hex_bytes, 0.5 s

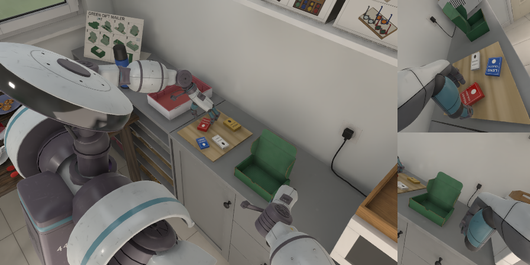R 279 1001 659, 9 95 31, 62 -30 72, 0, tips 30 54 100, 26 60 154, 9 54 93. L 13 1091 1245, 3 98 18, -92 -4 39, 70, tips 21 -13 153, 30 -103 155, 6 -104 154. Base. Camera 1958, -1 69 72, 100 1 0

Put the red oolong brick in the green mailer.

800800800800800800FFF8008008008008008008008008008407EE9408008008006A0800800800800800800800800800800800800
